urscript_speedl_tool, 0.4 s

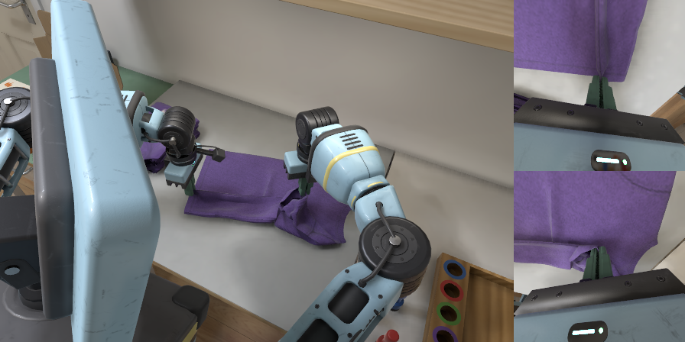R 131 676 550, 0 100 -1, 98 1 21, 3. L -160 700 565, 1 100 0, -27 0 -96, 3. Base. Camera 743, 1 74 67, 100 -2 0

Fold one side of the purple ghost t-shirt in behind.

speedl(in_tool([-0.025, -0.012, -0.057, 0.00, 0.00, -0.31]), a=5) # right
rq_move(255) # right
speedl(in_tool([-0.002, 0.014, -0.025, 0.00, 0.00, 0.00]), a=5) # left
rq_move(242) # left
set_base([0.000, 0.000, 0.000])
